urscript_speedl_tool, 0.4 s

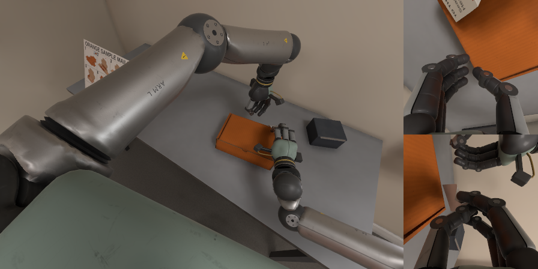R 289 516 388, 21 14 97, 6 -99 13, 0, tips 0 2 141, 23 -12 139, 0 11 149, -23 -11 139. L 222 545 511, 1 100 0, -83 1 -55, 5, tips 0 12 145, 23 -11 147, 0 -11 146, -23 -11 147. Base. Head 24 54. Camera 691, 0 81 58, 100 0 0

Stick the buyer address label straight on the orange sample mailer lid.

speedl(in_tool([0.189, -0.034, -0.008, 0.17, -0.18, 0.06]), a=5) # right
rq_move(255) # right
set_thumb([0.000, 0.002, 0.003]) # right
set_index([0.000, -0.005, -0.002]) # right
set_middle([0.000, -0.006, -0.007]) # right
set_ring([0.000, 0.000, 0.000]) # right
speedl(in_tool([-0.001, 0.000, 0.000, 0.00, 0.00, 0.00]), a=5) # left
rq_move(244) # left
set_thumb([0.000, 0.000, 0.000]) # left
set_index([0.000, 0.000, 0.000]) # left
set_middle([0.000, 0.000, 0.000]) # left
set_ring([0.000, 0.000, 0.000]) # left
set_base([0.000, 0.000, 0.000])
set_head([0.00, 0.00])
